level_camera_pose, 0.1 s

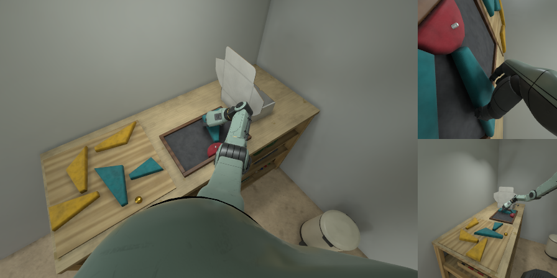R 24 814 691, -8 82 57, -99 0 -14, 53, tips 20 7 149, 20 105 150, 8 54 76, -14 52 68. Base. Camera 857, 0 82 58, 100 0 0
R506704423492582557401500486053t500500500i500500500m500500500r500500500 B500500500

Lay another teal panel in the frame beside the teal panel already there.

R506705423492582557401500486038t500515500i501485500
